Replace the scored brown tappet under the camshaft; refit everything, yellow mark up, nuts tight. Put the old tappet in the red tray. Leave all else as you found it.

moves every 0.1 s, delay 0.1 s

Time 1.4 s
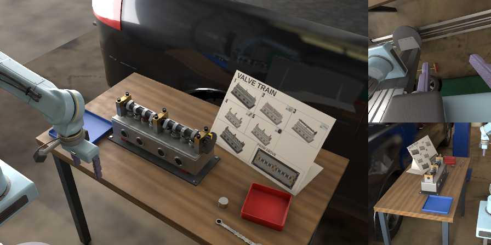C540 R427690432500600500582500442072e353609454

hold
B500497500
B500490500
B500480500
B500470500
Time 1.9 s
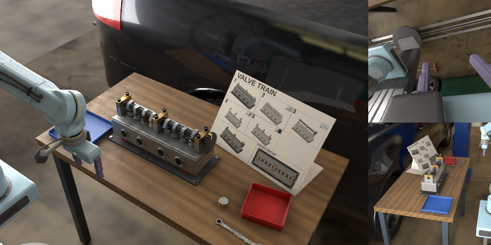C540 R430690430500600500582500442072e357609451

B500461500
B500453501
B500446501
B500441500
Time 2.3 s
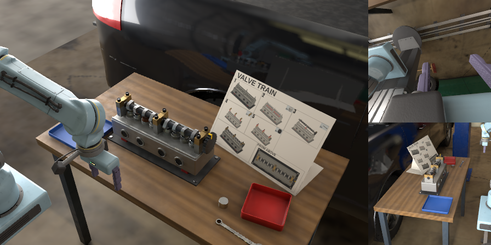C540 R443690421500600500582500442072e368609443

B500438500
B500435501
B500435501
B500435500
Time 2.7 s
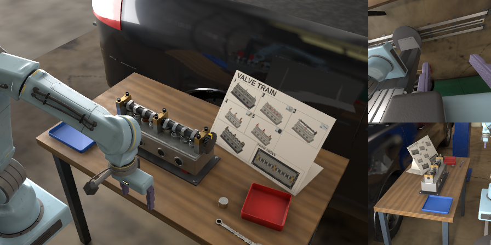C540 R466690405500600500582500442072e390609428

B500437500
B499441501
B499446501
B500453500
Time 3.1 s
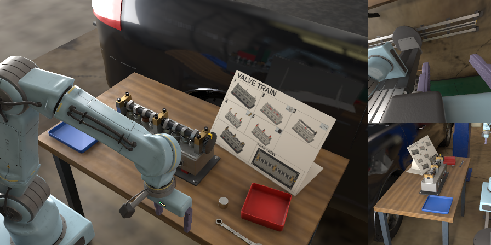C540 R490690387500600500582500442072e417609409

B500460500
B500468500
B500478500
B500488500
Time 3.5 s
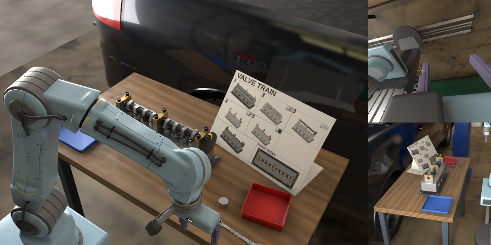C540 R502690379500600500582500442072e429609400

hold
hold
hold
hold
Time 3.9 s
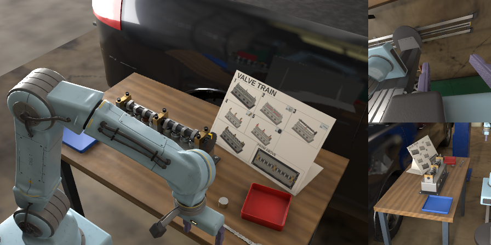C540 R503690379500600500582500442072e429609400

hold
R501486505500511500460
R502475512500523500460
R503483526500530500460
R505497539500534500460
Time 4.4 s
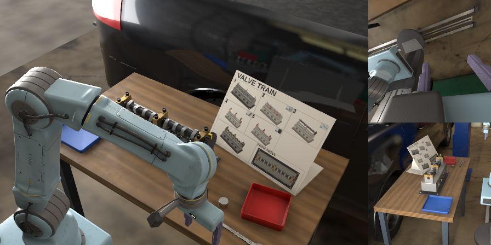C540 R503685381500600500571500430063e428609401

R506504547500535500471
R506506548500534500500
R506508547500533500500
R506509548501534500500
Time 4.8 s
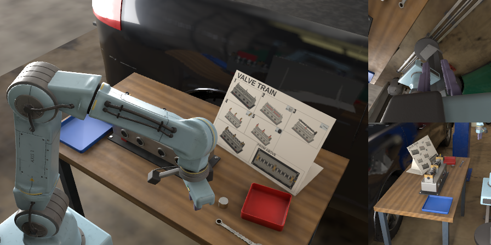C540 R505685400500600500528500404022e428609405

R505508547501535500500
R506508547500535500500
R506509547500535500500
R506509547500535500500
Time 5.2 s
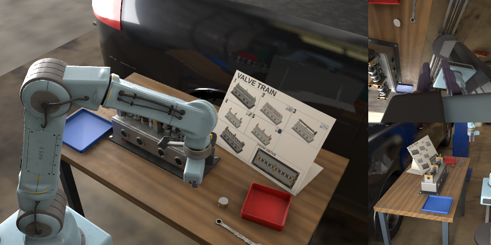C540 R508688421500600500476500403022e432610411

R506508547501535500500
R506508548501536500500
R505508548500537499500
R505509550500538499500
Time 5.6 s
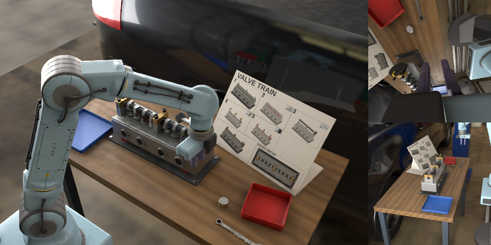C540 R511692441500600500430500429022e438612418

R505510552501540500500
R504510552501541500500
R504510553501542500500e514514530
R503511555501543500500
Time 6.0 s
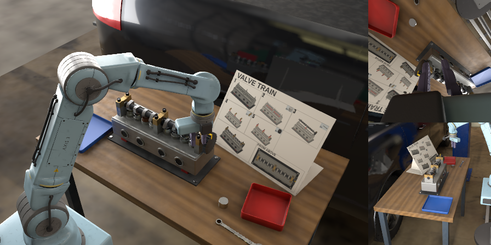C540 R513696464500600500402500480022e443617431

R503514551501543500500
R501523539500541500500
R501530522500536500500
R500526509501521499500
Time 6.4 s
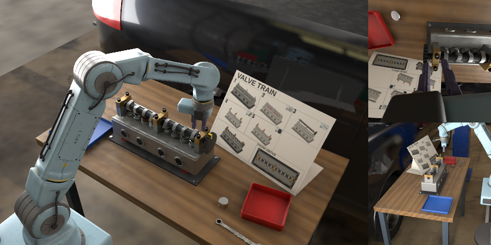C540 R514703485500600500409500542022e448624445

R500517501501507499500
R500507498
hold
hold
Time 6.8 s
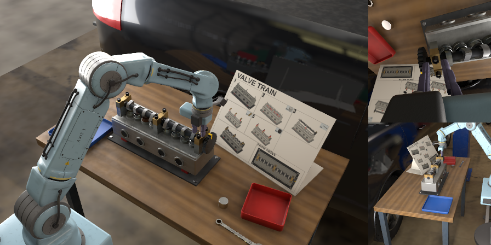C540 R514711487500600500419500558022e449627449

hold
hold
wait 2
R499506501
R498512502
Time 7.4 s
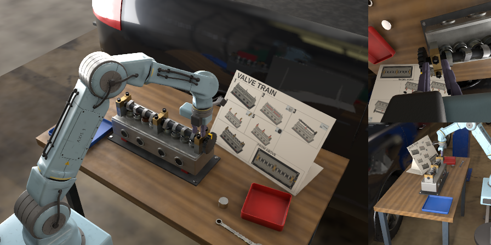C540 R514711487500600500419500558022e449627449

R498510503
R497503502
R498500501
hold
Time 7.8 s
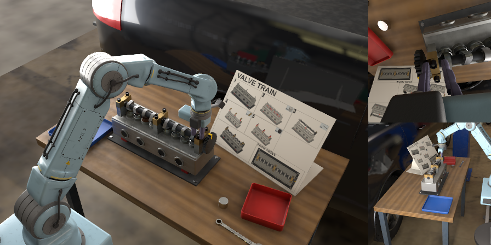C540 R513714488500600500419500558022e449628450

hold
R500500500500500500478
hold
hold
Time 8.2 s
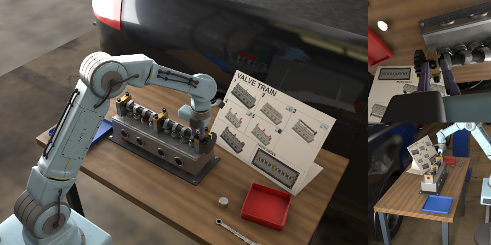C540 R513715488500600500419500558016e449628450

hold
hold
hold
R500500500500488500500
